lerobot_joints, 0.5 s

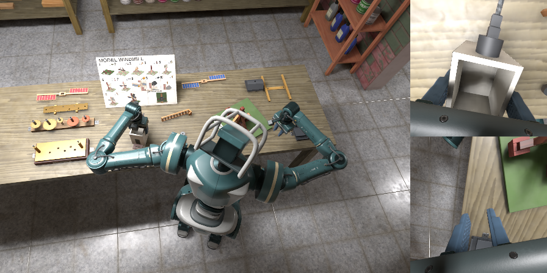R joints 90 57 -79 115 -85 100 -81, 404 -236 168, -1 0 -100, 65 76 -1, 28. L joints 98 120 -101 129 -95 89 17, 216 479 84, 1 0 -100, 13 -99 0, 72. Torso joints 344. Base. Camera -432 19 1472, 46 7 -88, 28 -96 7
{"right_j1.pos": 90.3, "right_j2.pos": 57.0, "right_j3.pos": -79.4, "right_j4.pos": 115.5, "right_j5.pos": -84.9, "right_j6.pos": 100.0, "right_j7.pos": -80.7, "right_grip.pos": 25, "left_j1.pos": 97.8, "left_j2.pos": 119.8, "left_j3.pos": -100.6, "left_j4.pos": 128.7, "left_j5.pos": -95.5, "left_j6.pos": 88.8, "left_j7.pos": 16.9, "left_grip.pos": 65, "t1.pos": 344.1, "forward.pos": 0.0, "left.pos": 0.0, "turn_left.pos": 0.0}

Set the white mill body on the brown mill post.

{"right_j1.pos": 90.3, "right_j2.pos": 57.0, "right_j3.pos": -79.4, "right_j4.pos": 115.5, "right_j5.pos": -84.9, "right_j6.pos": 100.0, "right_j7.pos": -80.7, "right_grip.pos": 25, "left_j1.pos": 98.0, "left_j2.pos": 119.6, "left_j3.pos": -96.6, "left_j4.pos": 129.0, "left_j5.pos": -92.9, "left_j6.pos": 92.2, "left_j7.pos": 16.2, "left_grip.pos": 56, "t1.pos": 344.2, "forward.pos": -0.1, "left.pos": 0.0, "turn_left.pos": 0.0}
